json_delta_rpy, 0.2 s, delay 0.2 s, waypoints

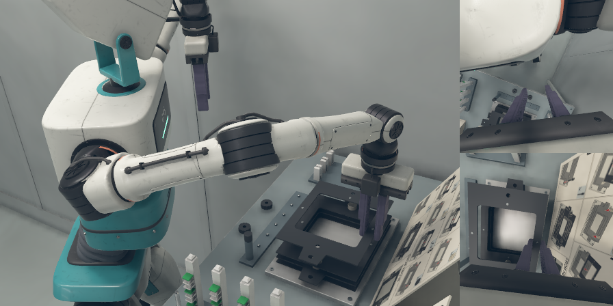R 577 -143 76, 0 0 -100, 86 -51 0, 19. L 225 120 269, 0 0 -100, 0 100 0, 48. Base. Camera 348 -1000 828, -5 84 -53, 100 2 -6

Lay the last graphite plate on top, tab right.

{"right": {"position": {"x": 0.0, "y": 0.0, "z": -10.0}, "rotation": {"roll": 0.2, "pitch": 0.0, "yaw": 0.4}, "grip": 0.07}, "left": {"position": {"x": -0.4, "y": 0.3, "z": 0.2}, "rotation": {"roll": -0.1, "pitch": -0.2, "yaw": 0.0}}, "base": {"forward": -0.1, "left": 0.0, "turn_left": 0.0}}
